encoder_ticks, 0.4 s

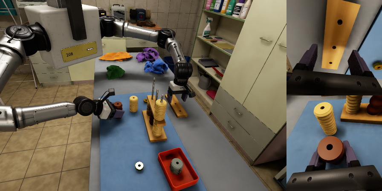R joints 66 48 -97 122 -136 19 21, 436 -50 48, 30 82 -50, 94 -34 0, 42. L joints 83 38 -95 84 85 -80 9, 595 233 51, 0 -1 -100, -60 -80 0, 74. Torso joints 409. Camera 878 -426 553, -50 64 -58, 76 65 5
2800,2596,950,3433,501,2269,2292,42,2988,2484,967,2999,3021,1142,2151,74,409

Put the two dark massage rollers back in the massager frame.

2819,2600,953,3446,521,2280,2292,32,2988,2484,967,2999,3020,1143,2151,74,409
